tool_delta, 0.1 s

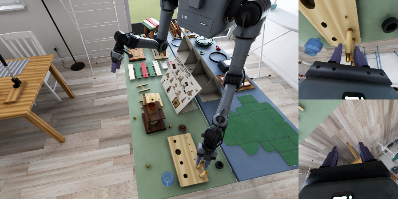R -252 602 758, -33 91 -26, -19 -33 -92, 64. L 271 848 205, -12 91 -40, 96 0 -28, 38. Base. Camera 974, -3 78 62, 100 3 0

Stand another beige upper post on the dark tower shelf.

R500500500 L499500500500500500462 B500500500
